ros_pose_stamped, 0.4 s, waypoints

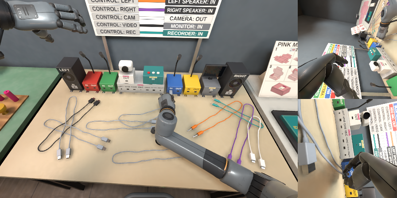R 562 -116 42, 48 -55 -69, 87 40 29, 0, tips 10 36 122, 24 57 124, 6 44 65, -13 42 58. L 575 270 400, 73 -5 -68, -18 95 -26, 96, tips 17 13 122, 29 -106 123, 6 -107 125, -18 -107 121. Base. Head 0 50. Camera 127 0 600, 64 0 -77, 0 -100 0
right_pose: {position: {x: 0.5621, y: -0.1159, z: 0.0415}, orientation: {x: 0.541, y: 0.742, z: -0.088, w: 0.386}}
right_gripper: {position: 0.0000}
right_thumb: {thumb_x: 0.0101, thumb_y: 0.0355, thumb_z: 0.1222}
right_index: {index_x: 0.0244, index_y: 0.0574, index_z: 0.1244}
right_middle: {middle_x: 0.0056, middle_y: 0.0442, middle_z: 0.0646}
right_ring: {ring_x: -0.0134, ring_y: 0.0415, ring_z: 0.0575}
left_pose: {position: {x: 0.5753, y: 0.2698, z: 0.4000}, orientation: {x: -0.138, y: 0.906, z: -0.086, w: 0.392}}
left_gripper: {position: 0.0960}
left_thumb: {thumb_x: 0.0169, thumb_y: 0.0127, thumb_z: 0.1219}
left_index: {index_x: 0.0291, index_y: -0.1060, index_z: 0.1235}
left_middle: {middle_x: 0.0056, middle_y: -0.1069, middle_z: 0.1246}
left_ring: {ring_x: -0.0180, ring_y: -0.1070, ring_z: 0.1210}
base: {forward: 0.0000, left: 0.0000, turn_left: 0.000}
head: {pan: -0.001, tilt: 0.874}

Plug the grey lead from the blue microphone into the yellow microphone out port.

right_pose: {position: {x: 0.5672, y: -0.1526, z: 0.1064}, orientation: {x: 0.455, y: 0.797, z: -0.047, w: 0.396}}
right_thumb: {thumb_x: 0.0180, thumb_y: 0.0508, thumb_z: 0.1181}
right_index: {index_x: 0.0230, index_y: 0.0417, index_z: 0.1181}
right_middle: {middle_x: 0.0056, middle_y: 0.0452, middle_z: 0.0631}
right_ring: {ring_x: -0.0134, ring_y: 0.0422, ring_z: 0.0562}
left_pose: {position: {x: 0.5751, y: 0.2696, z: 0.4001}, orientation: {x: -0.138, y: 0.906, z: -0.086, w: 0.392}}
base: {forward: -0.0001, left: 0.0000, turn_left: 0.000}
